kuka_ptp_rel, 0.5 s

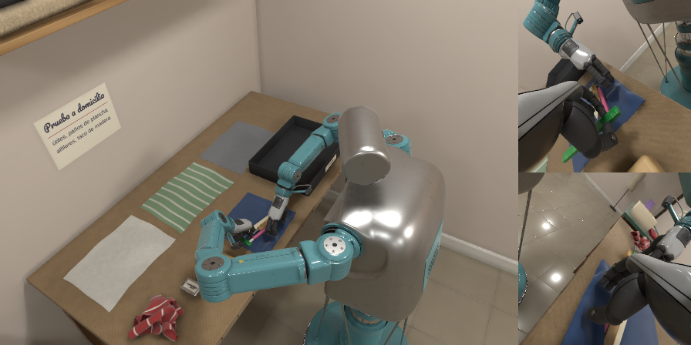R joints 84 30 -97 112 75 -44 -5, 389 6 843, 1 0 -100, 4 100 0, 46, tips 15 17 124, 21 77 125, 4 77 126. L joints 100 47 -111 102 121 -46 -61, 448 146 866, 0 0 -100, 12 99 0, 4, tips 18 -32 106, 19 -59 108, 7 -45 62. Torso joints 267. Base. Camera -122 808 2006, 43 -60 -68, -84 -55 -6

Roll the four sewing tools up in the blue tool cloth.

R: PTP_REL {A1 0.24, A2 1.07, A3 0.15, A4 -0.58, A5 3.17, A6 0.14, A7 -4.14}
R: GRIP(59.3)
R: SET_thumb({thumb_x -0.5, thumb_y -2.2, thumb_z 0.1})
R: SET_index({index_x 0.1, index_y 1.8, index_z 0.0})
R: SET_middle({middle_x -0.1, middle_y 1.9, middle_z 0.0})
L: PTP_REL {A1 -3.83, A2 -12.05, A3 3.91, A4 -18.27, A5 3.72, A6 -2.46, A7 -2.24}
L: GRIP(0.0)
